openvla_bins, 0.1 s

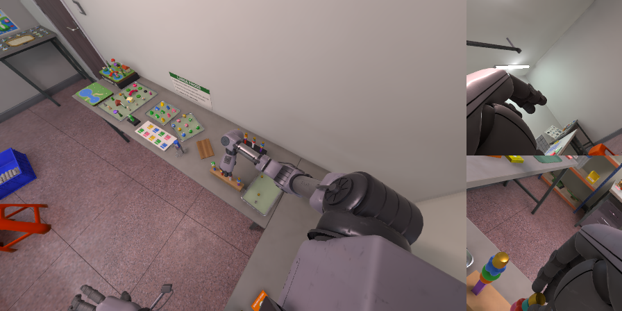R -16 96 890, 0 50 87, -37 81 -47, 11, tips 15 31 124, 21 58 125, 5 56 126, -11 40 66, -27 38 59. L -378 407 457, -77 14 62, 58 56 59, 96, tips 15 12 123, 26 -105 124, 5 -106 125, -16 -106 122, -40 -102 103. Base. Camera 983, 0 -50 -87

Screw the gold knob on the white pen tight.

128 128 128 128 128 128 0 128 128 128 128 128 128 128 128 128 128 128 127 128 128 128 128 128 128 128 128 128 255 128 128 128 128 128 128 128 128 128 128 128 128 128 128 128 128 128 128
